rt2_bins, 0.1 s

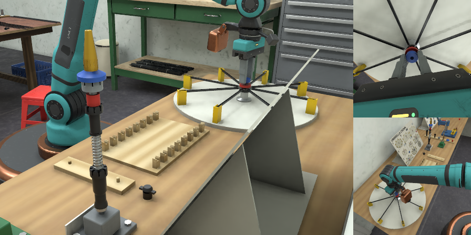R 701 287 76, 0 0 -100, 13 -99 0, 27. Camera 1351 -613 403, -67 63 -39, 68 73 2

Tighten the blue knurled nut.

0 128 128 128 128 128 125 214
